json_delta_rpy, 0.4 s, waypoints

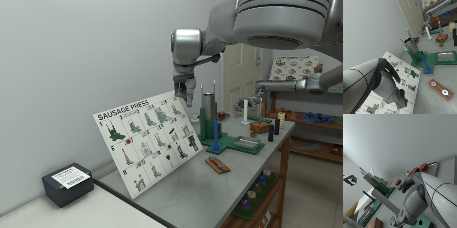R 637 -350 813, -40 89 -22, 91 41 0, 74, tips 11 6 134, 26 96 136, 7 96 136, -11 43 71. L 582 302 1002, 0 0 -100, -71 70 0, 11, tips 17 -31 122, 18 -70 123, 7 -47 80, -11 -43 71. Base. Camera 146 897 1202, 63 -72 -30, -77 -64 -7

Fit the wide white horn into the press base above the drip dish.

{"right": {"position": {"x": -3.8, "y": 8.3, "z": -3.3}, "rotation": {"roll": 0.0, "pitch": 0.3, "yaw": 0.1}, "thumb": {"thumb_x": 0.3, "thumb_y": -0.2, "thumb_z": -0.1}, "index": {"index_x": 0.0, "index_y": -0.2, "index_z": 0.0}, "middle": {"middle_x": 0.0, "middle_y": -0.1, "middle_z": 0.0}, "ring": {"ring_x": 0.0, "ring_y": 0.0, "ring_z": 0.1}}, "left": {"position": {"x": -0.1, "y": -0.1, "z": 0.2}, "thumb": {"thumb_x": -0.2, "thumb_y": 0.0, "thumb_z": 0.0}, "index": {"index_x": 0.0, "index_y": 0.2, "index_z": -0.1}, "middle": {"middle_x": 0.0, "middle_y": -0.1, "middle_z": 0.2}, "ring": {"ring_x": 0.0, "ring_y": 0.0, "ring_z": 0.1}}}
